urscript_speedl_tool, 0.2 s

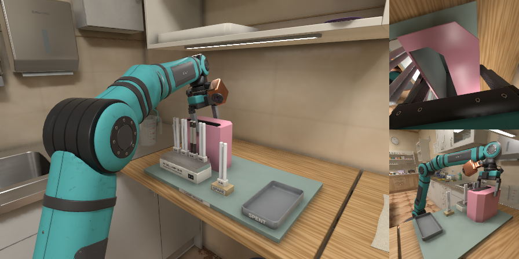R 45 229 857, 18 98 -8, 69 -7 72, 110. Camera 401, -1 28 96, 100 2 0

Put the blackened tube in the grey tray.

speedl(in_tool([-0.032, -0.007, -0.132, -0.61, -0.23, 0.16]), a=5)
rq_move(0)
